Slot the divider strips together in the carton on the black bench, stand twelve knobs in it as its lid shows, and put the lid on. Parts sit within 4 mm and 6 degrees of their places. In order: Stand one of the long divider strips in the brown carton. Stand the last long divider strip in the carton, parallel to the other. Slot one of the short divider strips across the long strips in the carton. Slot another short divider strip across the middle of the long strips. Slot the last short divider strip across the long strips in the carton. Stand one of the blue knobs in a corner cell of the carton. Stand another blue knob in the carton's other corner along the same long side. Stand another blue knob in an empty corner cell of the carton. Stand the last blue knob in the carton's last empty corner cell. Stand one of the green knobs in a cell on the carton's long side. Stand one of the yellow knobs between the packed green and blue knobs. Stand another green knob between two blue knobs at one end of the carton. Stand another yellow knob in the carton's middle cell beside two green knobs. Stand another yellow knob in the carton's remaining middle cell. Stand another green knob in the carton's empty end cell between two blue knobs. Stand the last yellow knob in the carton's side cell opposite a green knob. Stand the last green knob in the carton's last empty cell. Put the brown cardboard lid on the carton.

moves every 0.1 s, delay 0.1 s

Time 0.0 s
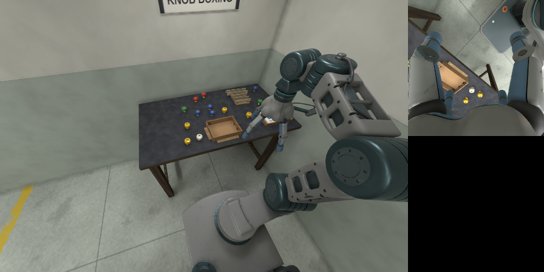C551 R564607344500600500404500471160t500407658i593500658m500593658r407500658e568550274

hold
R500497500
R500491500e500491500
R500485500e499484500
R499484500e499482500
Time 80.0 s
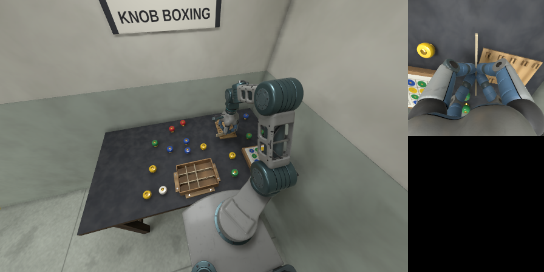C551 R535661391500600501535499594005t500488656i513500656m500512657r488500657e551558332

R483500470499481500500
R484500470499481500500
R484500470499481500500
R484500470500481500500
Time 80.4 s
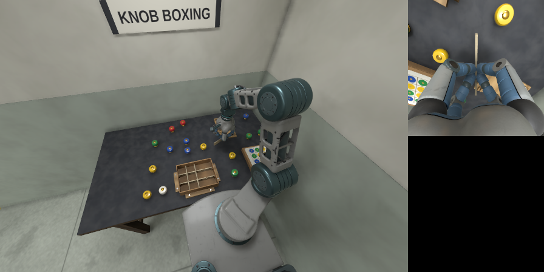C551 R528661378500600501507499600005t500488656i513500656m500512657r488500657e551554323

R483500470500481500500
R483500470499482500500
R484500471499482500500
R484500471500481500500
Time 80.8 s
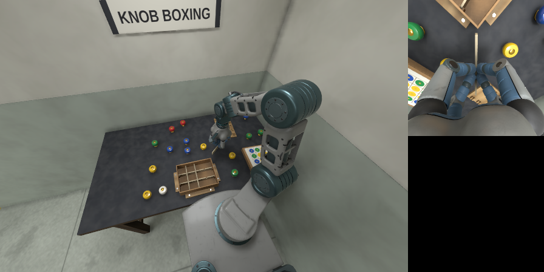C551 R521661366500600501480499598005t500488656i513500656m500512657r488500657e551552316

R484500470500481500500
R484500470499481500500
R483500470499481500500
R483500470500481500500
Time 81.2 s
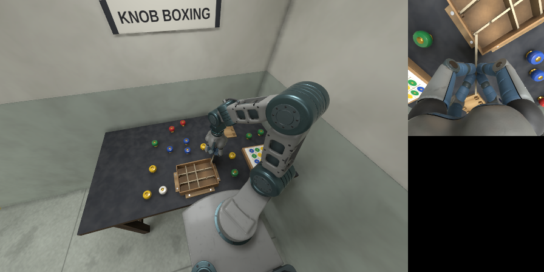C551 R515661353500600501454499589005t500488656i513500656m500512657r488500657e551550310

R484501470500481500500
R484502470499481500500
R484504471499481500500
R485507473499482500500e495502495
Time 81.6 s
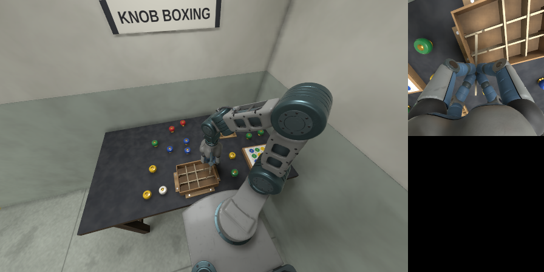C551 R508661341500600501431499572005t500488656i513500656m500512657r488500657e552550307

R487512476500483500500e491503496
R492512482500487500500
R495506493499493501500t500509496m499483490r517501490
hold
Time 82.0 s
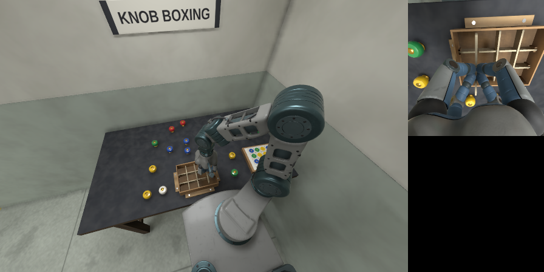C551 R502666331500600501415500553005t500488656i513500656m500512657r488500657e548551306

Rm499483490
Rm499483490
Ri486501492m499483490
Ri486501492m499483490
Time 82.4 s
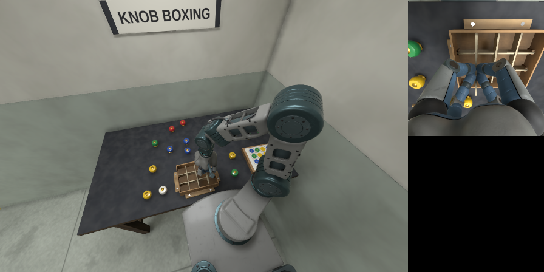C551 R502666330499600500415499552005t500488656i513500656m500512657r488500657e549551306

R500504500i486501492m499483490
R500510501501499499500i486501492m499483490
R500514501i486501492m498483490r518501489
R500515500i486501492m498483490r518501489
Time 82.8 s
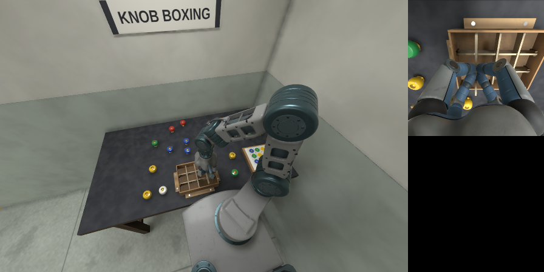C551 R502669331500600501414500551005t500488656i513500656m500512657r488500657e547551307

R501514500i486501492m498483490r518501489
R500513500i486501492m498483490
R500512500i486501492m498483490
R500512500i486501492m498483490e492506501
